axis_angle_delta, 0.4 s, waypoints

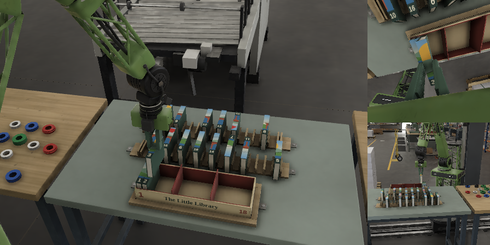R 646 -5 176, -6 -4 -100, 57 -82 0, 18. Base. Camera 199 -758 933, 48 64 -61, 77 -63 -6

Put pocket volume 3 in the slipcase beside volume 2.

position: -0.6 -0.3 -1.3; rotation: -0.04 0.01 1.00 0.8; gripper: 0.9
base: 0.0 0.0 0.0
